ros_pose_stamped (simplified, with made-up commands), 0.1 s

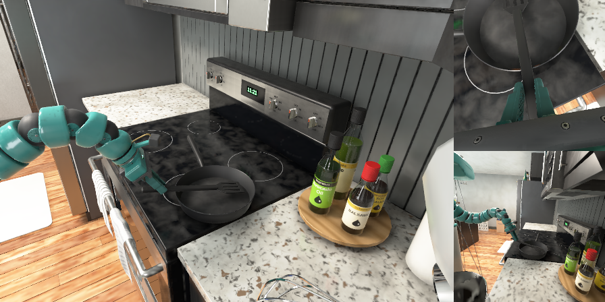R 680 -100 83, 52 -14 -84, -26 -97 0, 17. Camera 473 -711 561, 49 71 -50, 83 -56 3
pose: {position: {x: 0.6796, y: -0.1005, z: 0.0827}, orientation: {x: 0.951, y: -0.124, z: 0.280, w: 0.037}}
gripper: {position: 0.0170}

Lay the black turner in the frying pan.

pose: {position: {x: 0.6844, y: -0.1020, z: 0.0755}, orientation: {x: 0.957, y: -0.125, z: 0.261, w: 0.033}}
gripper: {position: 0.0000}
